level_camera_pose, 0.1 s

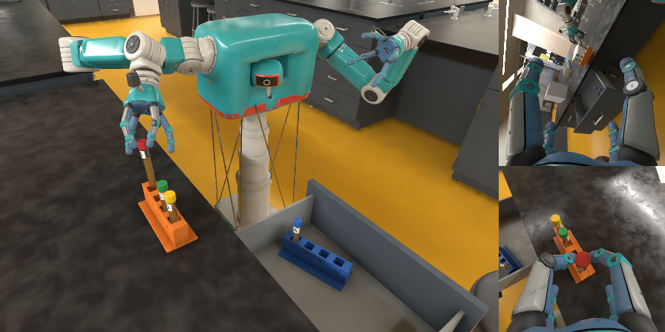R -222 358 592, 5 71 -70, -74 50 45, 70, tips 0 -19 123, 21 0 124, 0 65 124, -65 0 124. L 357 290 958, -78 21 -59, -51 32 80, 126, tips 0 73 123, 73 0 123, 0 -73 123, -73 0 123. Camera 1440, 0 57 82, 100 0 0
R445589398505571430426550545070t500500500i500500500m500500500r500500500 L589573490422521441449532580126t500500500i500500500m500500500r500500500

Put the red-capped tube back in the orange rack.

R445587398505571430426550545055t500507497i487500494m500499500r501500500
